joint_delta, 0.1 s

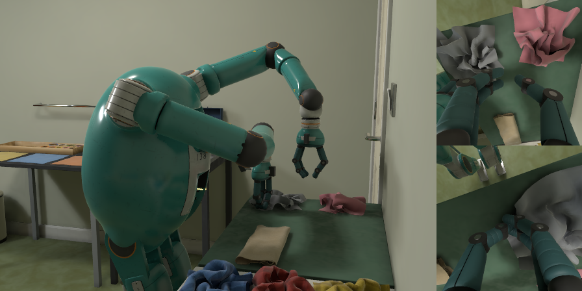R joints 77 4 -75 91 68 -92 24, 290 135 835, 0 -1 -100, 25 97 -1, 0, tips 0 2 143, 12 -3 143, -12 2 145. L joints 111 59 -112 107 -74 60 45, 439 183 940, 1 0 -100, 97 -26 1, 17, tips 0 18 145, 12 -17 146, -12 -17 147. Torso joints 487. Base. Camera 572 -1354 1299, -27 95 -17, 96 27 -1

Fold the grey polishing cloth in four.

R498499498496498503498500t500515491i500491495m500489494 L499500500499500500499501t500500500i500499500m500500500 B500500500
